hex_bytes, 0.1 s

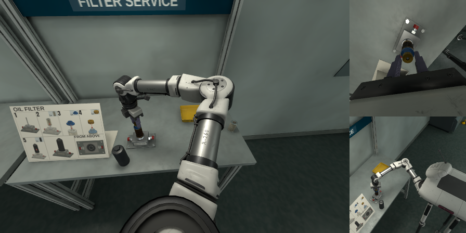R -201 503 464, 1 100 0, 71 -1 -70, 35. Base. Head -5 44. Camera 666, 0 70 71, 100 0 0

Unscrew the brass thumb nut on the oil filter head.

7FE8027FC80780AA6DAE5800800800800800
